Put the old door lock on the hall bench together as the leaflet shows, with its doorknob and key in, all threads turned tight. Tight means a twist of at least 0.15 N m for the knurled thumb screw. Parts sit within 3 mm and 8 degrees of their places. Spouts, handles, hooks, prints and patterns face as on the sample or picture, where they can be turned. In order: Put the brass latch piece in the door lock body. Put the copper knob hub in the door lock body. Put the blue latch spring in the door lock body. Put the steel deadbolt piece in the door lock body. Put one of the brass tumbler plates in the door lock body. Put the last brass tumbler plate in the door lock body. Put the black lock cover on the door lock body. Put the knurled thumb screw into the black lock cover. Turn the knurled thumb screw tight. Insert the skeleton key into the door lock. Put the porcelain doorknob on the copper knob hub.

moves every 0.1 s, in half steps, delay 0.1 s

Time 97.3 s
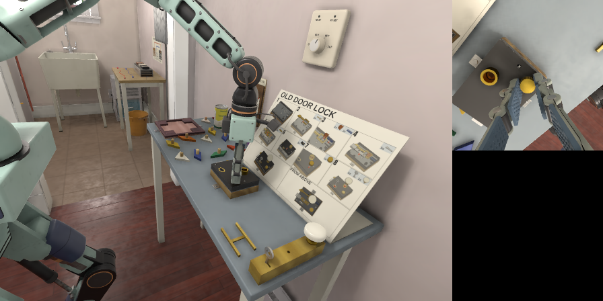C528 R512593391501600499494499400021e438475401

hold
hold
hold
hold
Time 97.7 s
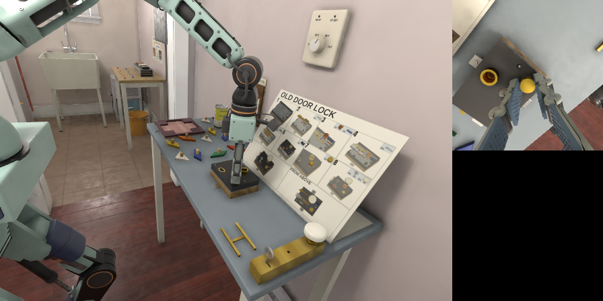C528 R512593391501600499493499400026e438475401

R502500499
hold
hold
hold
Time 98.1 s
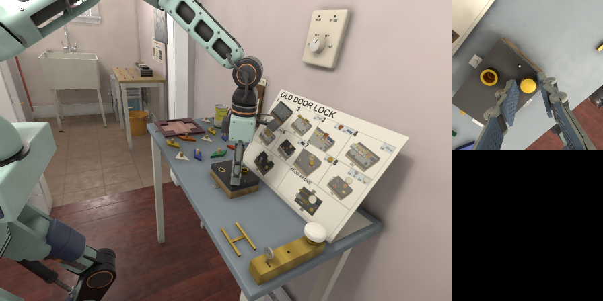C528 R512593391500600499493499400033e438475401

R500482500e492500507
R500464497500496500500e485498510
R503462482500482500500e492488497
R508472464500466500500
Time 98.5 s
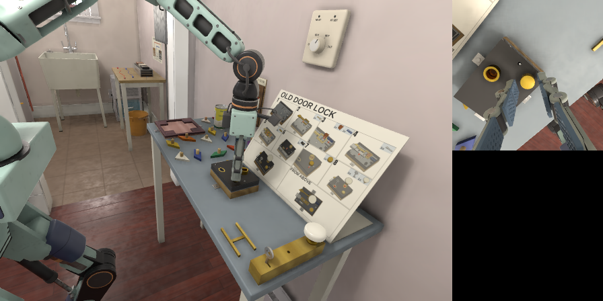C528 R512588390501600499496499400033e437475402

R516482436500446500500
R518490420498426501500
R520492408498416501500
R522492406500414500500e536474423
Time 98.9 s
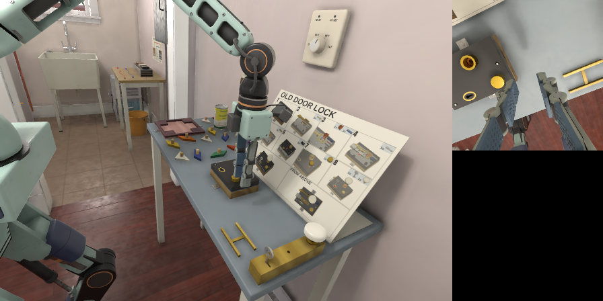C528 R515585376500600499541499409033e440470394

R522492406500414500500
R520492405500412500500
R522492406500410500500
R522492406499410498500
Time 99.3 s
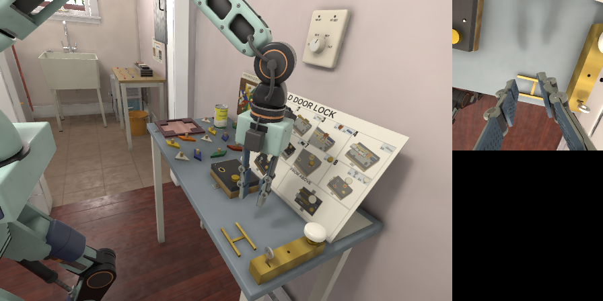C528 R520583355500600500589500454033e448465378

R520492408499412498500
R520492408498414501500
R518494415498422501500
R516496427500432500500
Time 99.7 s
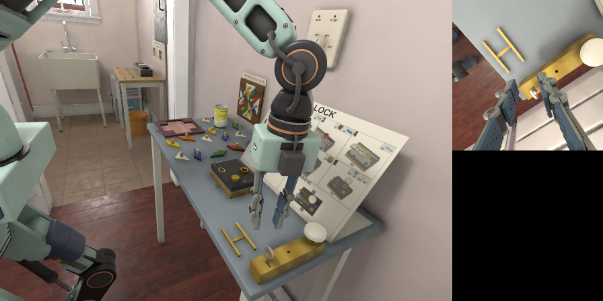C528 R524581335499600499598501517033e454464362

R512498450500452500500
R505504472500474500500
R502504490499488498500
hold
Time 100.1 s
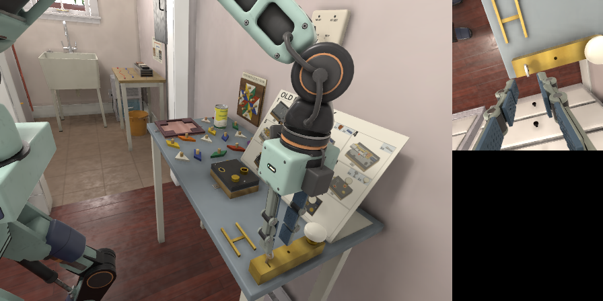C528 R526581325499600500589501546033e457465353

R500500500
hold
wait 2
R497512508500502500491
R495526515501502502500
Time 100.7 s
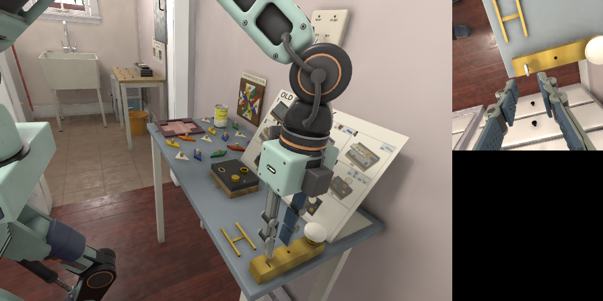C528 R526582325500600499588500547033e456465352

R496536514
R498542507
R498536504
R500526503
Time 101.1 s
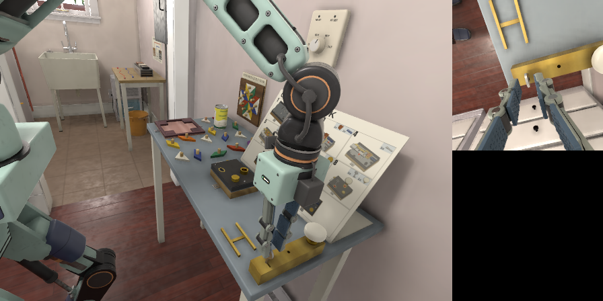C528 R525588328499600500589501546024e459468353

R500514500
hold
hold
hold
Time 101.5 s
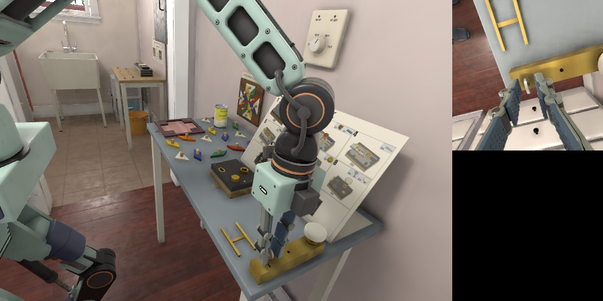C528 R525593328499600500589501546024e460469353

R500500500500500500476
hold
hold
hold
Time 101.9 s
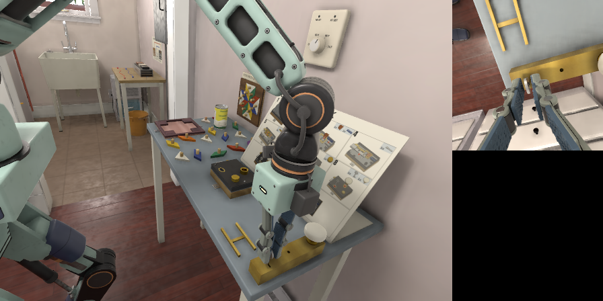C528 R525593328499600500589501546009e460469353

hold
hold
hold
hold
R500482500
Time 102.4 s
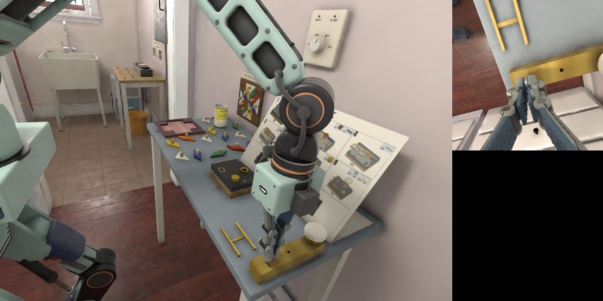C528 R525593328499600500589501546003e460469353

R500464500
R498452501
R498454504
R495466518
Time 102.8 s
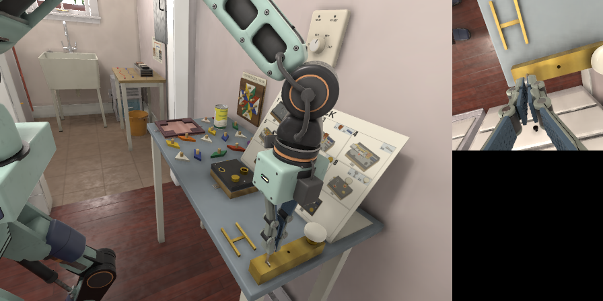C528 R525586328500600500589500546003e457466353

R489482536
R480490562
R475492583
R470492596
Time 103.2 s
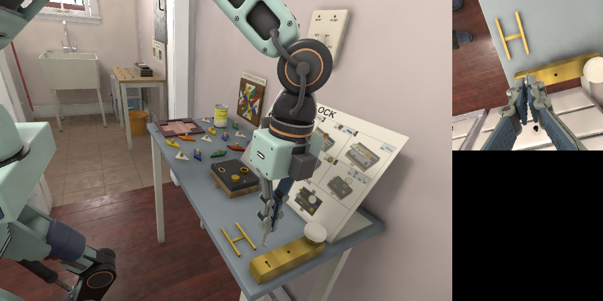C528 R523581336500600500589500546003e453462357

R469492599
R468494600
R469492599
R469492599501498502500
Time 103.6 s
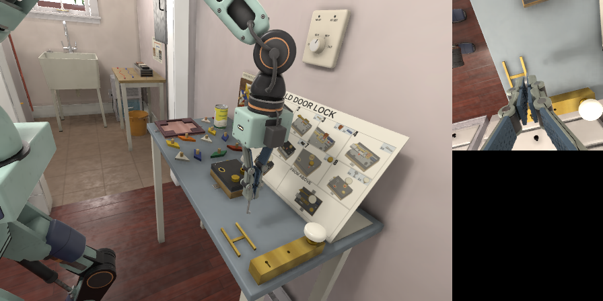C528 R516579357500600499589501546003e445458367

R469492599
R469494599
R469494599
R470498596
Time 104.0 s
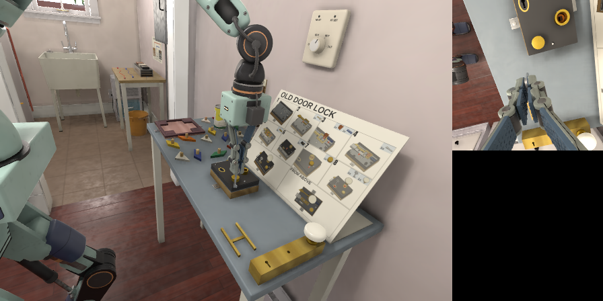C528 R510577379499600500588501547003e438456375

R471504592
R475514583
R478520569
R484520549
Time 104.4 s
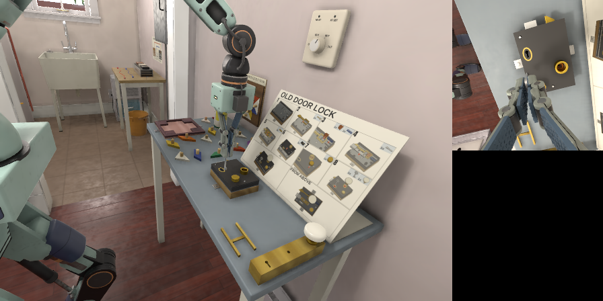C528 R503578399499600499588501547003e434457383

R492516528
hold
R500502503
hold
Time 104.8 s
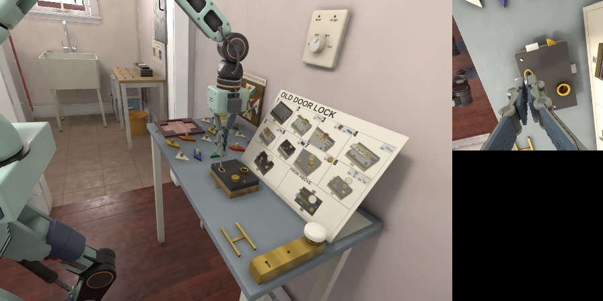C528 R501582407499600500588501547003e434459387

hold
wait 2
R502500499
hold
R502500499
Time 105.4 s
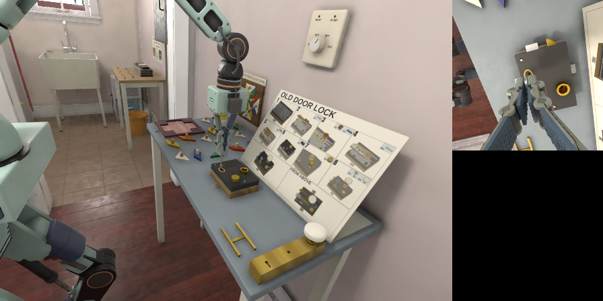C528 R501582406499600500588501547003e434459386

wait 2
R502500499
R502502496
R502512496
R500522500502500499500e504508510
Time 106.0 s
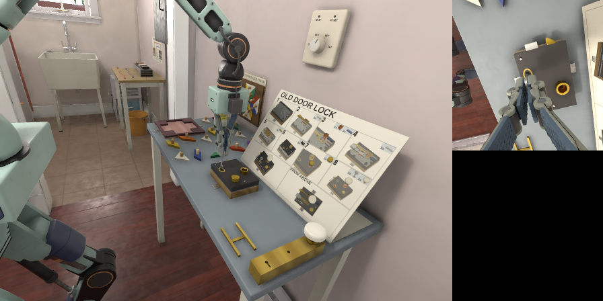C528 R502582406499600500588501547003e434459386

R498524501
R500522500
R500514500
hold
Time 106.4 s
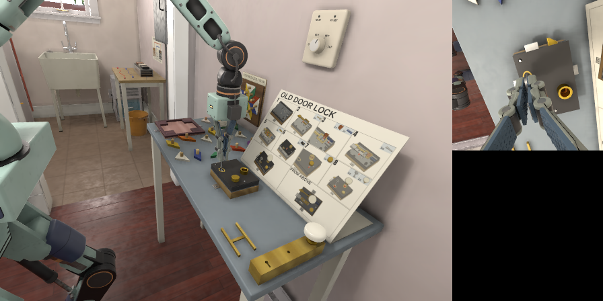C528 R502587406500600500588500547003e436461388

hold
R500502500500500500518
hold
hold
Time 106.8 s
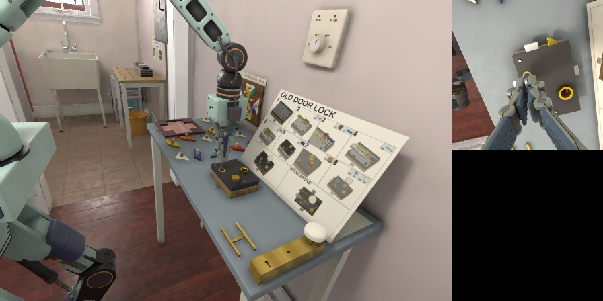C528 R502587406500600500588500547007e436461388

hold
hold
hold
hold
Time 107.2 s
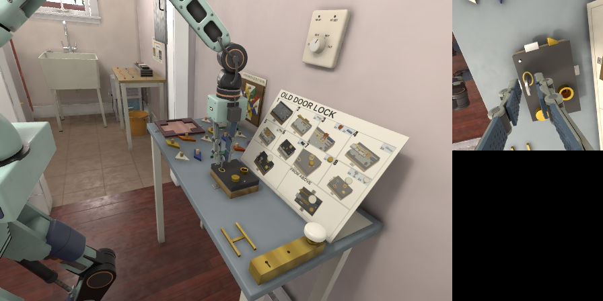C528 R502587406500600500588500547024e436461388

hold
R502500499504500502500
R502498496507500505500
R503498495507500505500
R502500496508500503500
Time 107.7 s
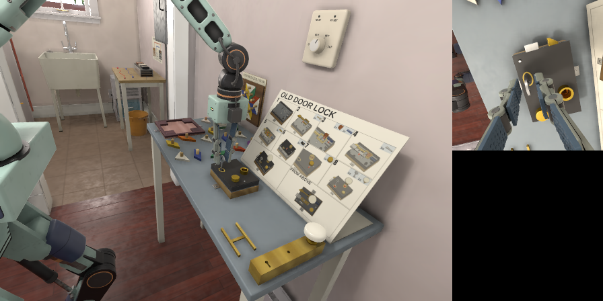C528 R502587405498600503588500547024e437461387

hold
hold
hold
hold
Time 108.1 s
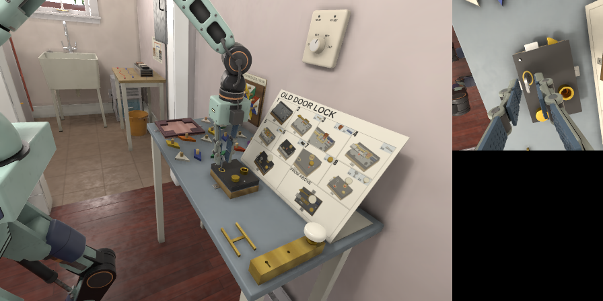C528 R502587405497600507588500547024e438461384

R500500500500500500476
hold
hold
hold
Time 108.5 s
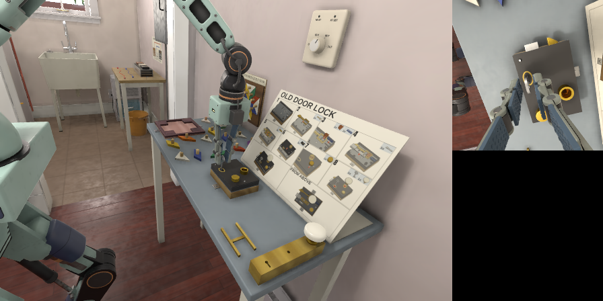C528 R502587405497600507588500547015e438461384

hold
hold
hold
hold
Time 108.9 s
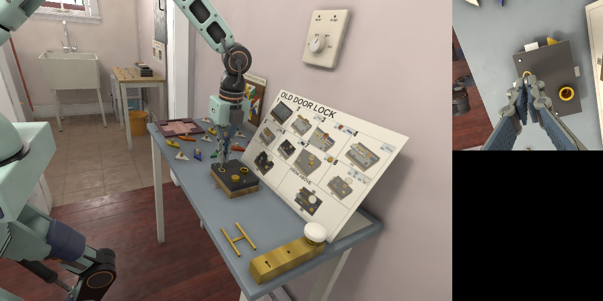C528 R502587405497600507588500547003e438461384

R500500500497500500500
R498498501496500498500
R498498501496500498500
R500498503496500498500
R500500503493500498500
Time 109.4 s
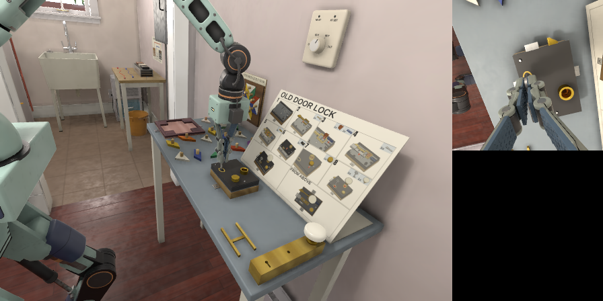C528 R502587405498600504588500547003e437461386

R500500503495500497500
R500498503495500497500
R498498501496500498500
R500498503496500498500
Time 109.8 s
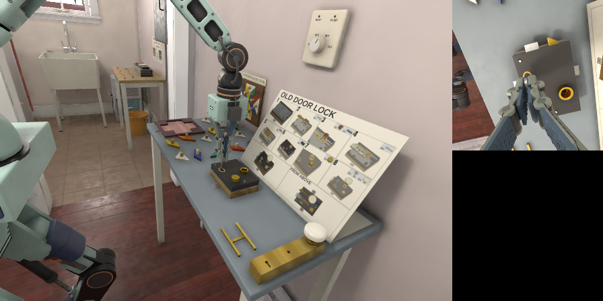C528 R502587406499600500588501547003e436461388

R500500503495500497500
R498502501
R500506500497500500500
hold
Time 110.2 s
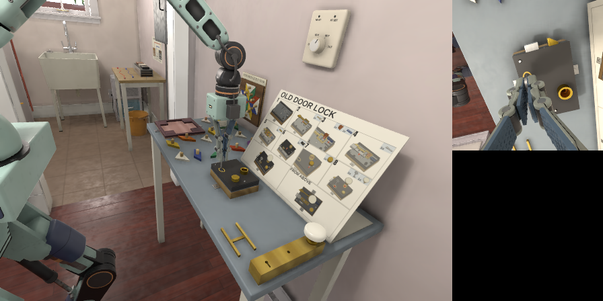C528 R501587406501600496588501547003e434462390

R500502500499500498500
hold
hold
R502502499500500500518
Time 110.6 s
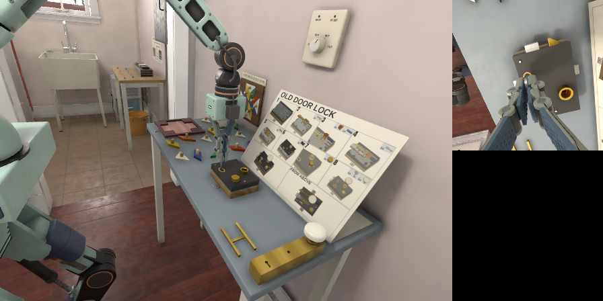C528 R501587406501600496588501547003e434462391

hold
hold
hold
hold
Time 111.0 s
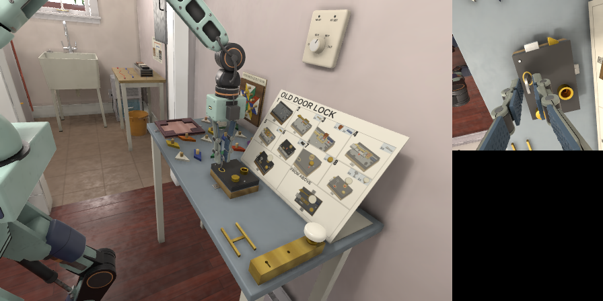C528 R502588406501600496588501547024e434462391

hold
hold
hold
hold
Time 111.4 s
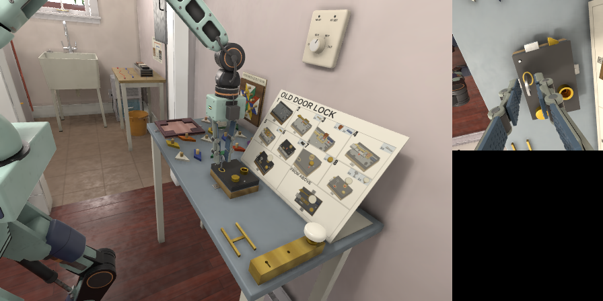C528 R501588406501600496588501547024e434462391

hold
hold
hold
hold
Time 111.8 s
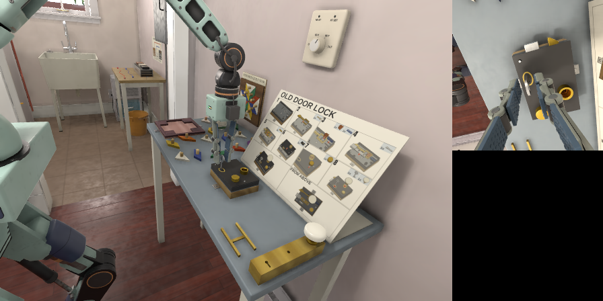C528 R501588406501600496588501547024e434462391

hold
hold
hold
hold
